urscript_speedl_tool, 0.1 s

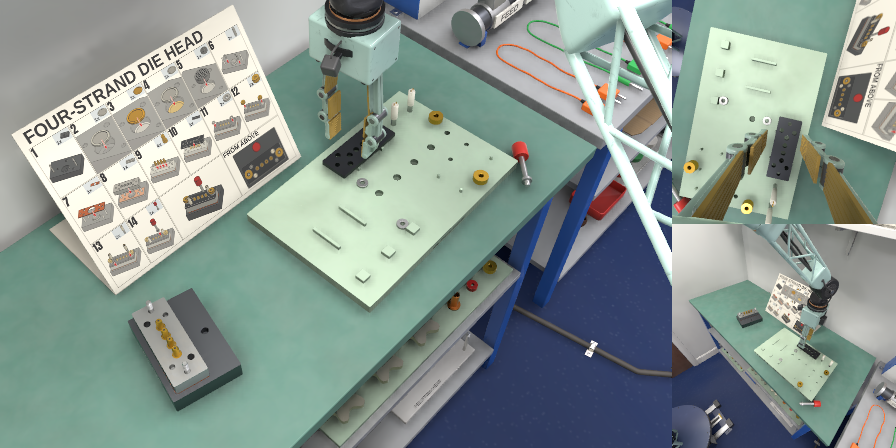R 30 942 927, 0 100 -2, -80 1 60, 66. Camera 1041, 0 79 61, 100 0 0

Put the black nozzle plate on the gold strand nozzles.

speedl(in_tool([-0.074, 0.015, 0.044, 0.03, 0.02, 0.18]), a=5)
rq_move(160)
